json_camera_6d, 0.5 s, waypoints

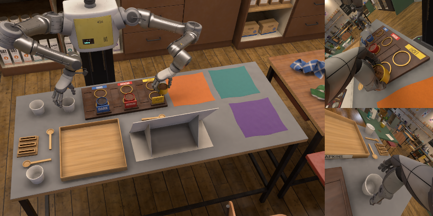R -532 -51 1810, -4 67 74, -58 59 -56, 96, tips 10 -5 134, 25 107 136, 7 107 136, -11 108 131. L 0 -125 1900, -3 67 74, 97 -17 19, 53, tips 13 -14 134, 25 -81 135, 7 -85 135, -11 -80 131. Base. Camera 2231, 3 -67 -74
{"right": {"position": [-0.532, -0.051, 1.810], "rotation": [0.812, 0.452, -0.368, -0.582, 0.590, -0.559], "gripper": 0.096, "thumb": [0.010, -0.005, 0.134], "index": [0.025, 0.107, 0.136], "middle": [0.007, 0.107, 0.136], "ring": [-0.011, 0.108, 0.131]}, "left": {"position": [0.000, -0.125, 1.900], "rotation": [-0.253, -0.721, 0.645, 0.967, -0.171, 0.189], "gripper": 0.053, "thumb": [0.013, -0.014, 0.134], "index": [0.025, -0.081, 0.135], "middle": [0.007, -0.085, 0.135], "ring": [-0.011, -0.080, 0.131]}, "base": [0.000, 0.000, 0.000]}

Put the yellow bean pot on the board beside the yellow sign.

{"right": {"position": [-0.531, -0.051, 1.810], "rotation": [0.812, 0.452, -0.369, -0.582, 0.590, -0.559], "gripper": 0.096, "thumb": [0.010, -0.004, 0.134], "index": [0.025, 0.107, 0.136], "middle": [0.007, 0.108, 0.136], "ring": [-0.011, 0.108, 0.131]}, "left": {"position": [-0.043, -0.109, 1.909], "rotation": [-0.253, -0.722, 0.645, 0.967, -0.165, 0.195], "gripper": 0.038, "thumb": [0.014, -0.044, 0.128], "index": [0.024, -0.064, 0.131], "middle": [0.007, -0.075, 0.133], "ring": [-0.011, -0.075, 0.130]}, "base": [0.000, 0.000, 0.000]}
